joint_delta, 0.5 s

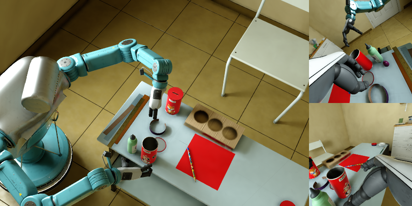R joints 106 22 -54 82 82 -63 55, 695 23 153, -21 72 -67, 96 26 -2, 96, tips 15 -12 123, 21 106 124, 4 106 125. L joints 124 55 -67 84 111 -88 -28, 624 274 157, -1 0 -100, -44 90 0, 20, tips 15 -30 124, 21 -63 125, 4 -65 125. Torso joints 24. Camera 1012 -573 1669, -22 49 -84, 86 51 7

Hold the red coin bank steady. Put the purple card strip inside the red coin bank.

R455390528311577549298500 L399424498398496515293505t500502501i500497500m500499501
